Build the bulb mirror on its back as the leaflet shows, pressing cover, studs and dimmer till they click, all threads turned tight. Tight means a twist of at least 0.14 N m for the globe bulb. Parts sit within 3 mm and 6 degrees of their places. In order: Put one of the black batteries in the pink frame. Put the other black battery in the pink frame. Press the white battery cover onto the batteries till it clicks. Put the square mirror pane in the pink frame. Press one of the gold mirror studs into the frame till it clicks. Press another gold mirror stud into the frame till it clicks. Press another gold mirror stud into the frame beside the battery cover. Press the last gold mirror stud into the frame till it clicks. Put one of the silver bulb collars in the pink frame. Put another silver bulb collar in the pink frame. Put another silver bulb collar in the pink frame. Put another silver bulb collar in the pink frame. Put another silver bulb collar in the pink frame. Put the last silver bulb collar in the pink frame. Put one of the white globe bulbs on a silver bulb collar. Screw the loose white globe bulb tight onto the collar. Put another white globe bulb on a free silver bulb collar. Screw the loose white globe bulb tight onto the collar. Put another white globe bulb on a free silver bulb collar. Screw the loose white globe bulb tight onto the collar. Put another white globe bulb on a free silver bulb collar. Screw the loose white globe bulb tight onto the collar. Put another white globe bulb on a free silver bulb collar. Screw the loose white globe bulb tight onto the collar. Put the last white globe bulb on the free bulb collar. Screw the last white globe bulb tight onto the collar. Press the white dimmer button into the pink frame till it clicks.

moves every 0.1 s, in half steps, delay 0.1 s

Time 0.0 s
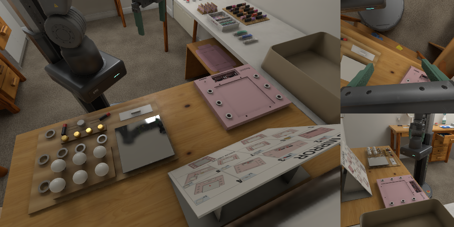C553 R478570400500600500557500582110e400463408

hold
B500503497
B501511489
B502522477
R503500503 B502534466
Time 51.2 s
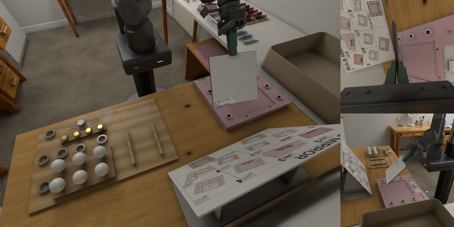C553 R552586379515572433483569570004e493470437

R541502527495476496500
R537516528494486492500
R533528526496496488500
R523526519498502489500
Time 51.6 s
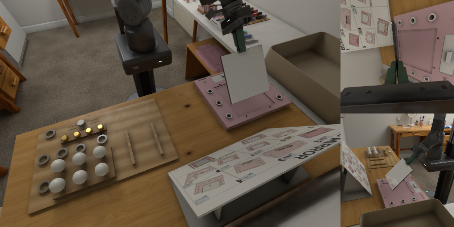C553 R561588385529569434474572564004e496471436

R513518511498504493500
R505508504499504496500
hold
hold
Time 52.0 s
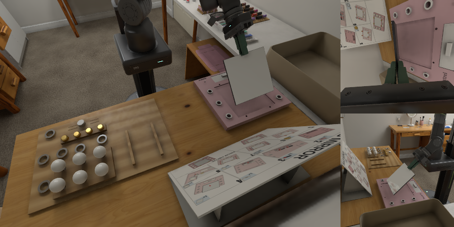C553 R565593387532567433479574564004e503475435

hold
hold
R497498501499500497500
hold
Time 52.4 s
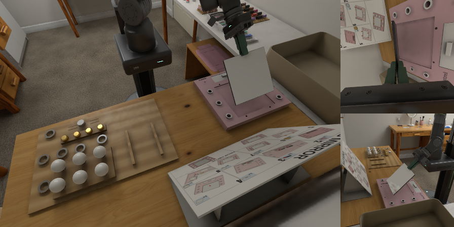C553 R565593387532567433480574564004e503474435

R497510497496500499500
R499524496
R500530494494500498500
R500530494
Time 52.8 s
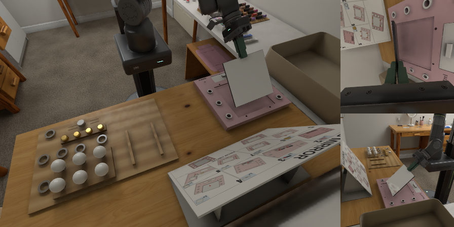C553 R565596387533566432480575563004e506476434

R499528497495500496500
R496524499491500495500
R494520500489500496500
R492518497487502495500
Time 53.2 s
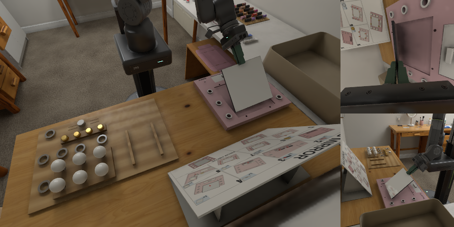C553 R565603386534561428482579558004e513481430

R489516496487502494500
R488516498489500494500
R493518502487500500500
R501524504483502505500
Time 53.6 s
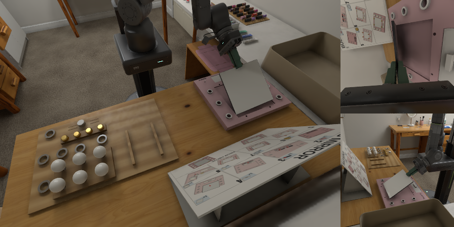C553 R564607386537552423485585551004e520487428

R504524506484504503500
R504522508485502501500
R501518504490500499500
R501512503492500497526
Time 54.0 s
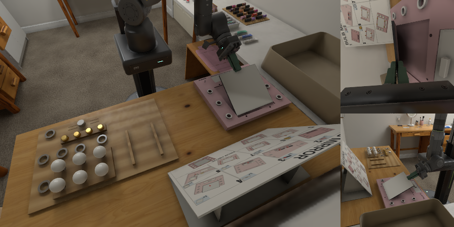C553 R565612387535543417483590540004e531496430

R499506502
hold
hold
hold
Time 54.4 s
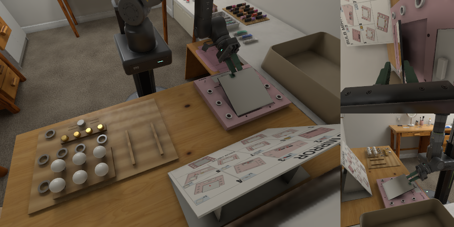C553 R565613387535541416484591538030e535499430

hold
R498500499
R499508497508500503500
R501518496517500506500
R500524494524500510500
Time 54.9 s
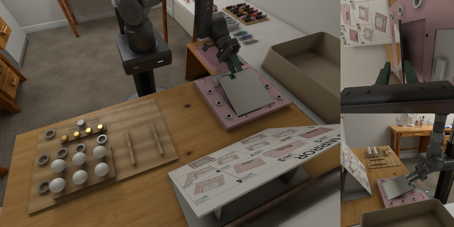C553 R565615387534545417483589542030e534499429

R499526496528500512500
R498526499531500513500
R497526501533500514500
R497524501531500513500
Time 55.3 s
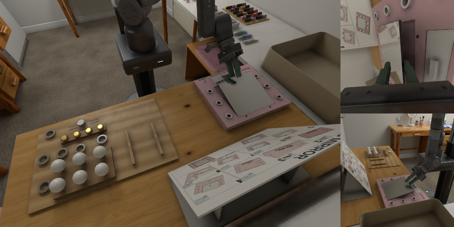C553 R566621387529565430475576560030e529495426

R497522503530500512500
R497516503528500512500
R496510505524500510500
R496506505518500508500
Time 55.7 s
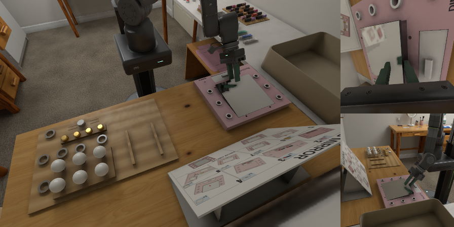C553 R565626387522581446469558575030e525492423

R498504506515500505500
R498502506
R496500505
R494498506
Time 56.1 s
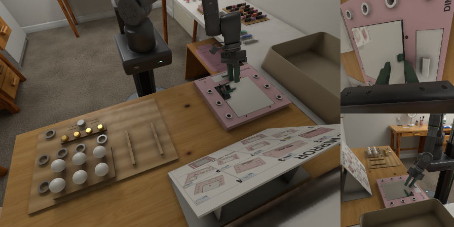C553 R565627388519587454467550580030e524491423

R494494506
R494484511
R493474514
R492470516
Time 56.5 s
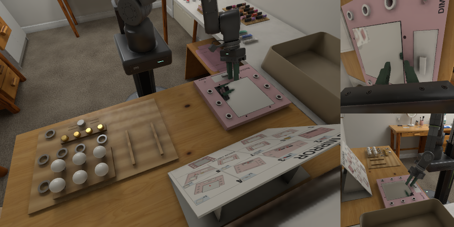C553 R564625390519586454467550580030e523490425

R491472514
R492482510
R497494503
hold
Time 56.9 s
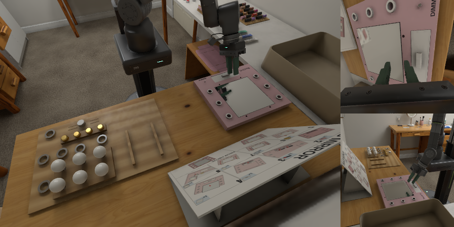C553 R563620393519586454467550580030e519485429

hold
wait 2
R496498499
hold
hold
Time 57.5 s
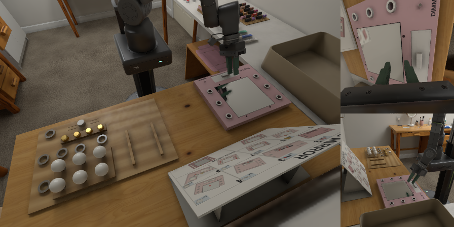C553 R563620392519586454467550580030e519486429

hold
R496482499
R491466497502502501506
R466462488504510501500
R439468475506520502500
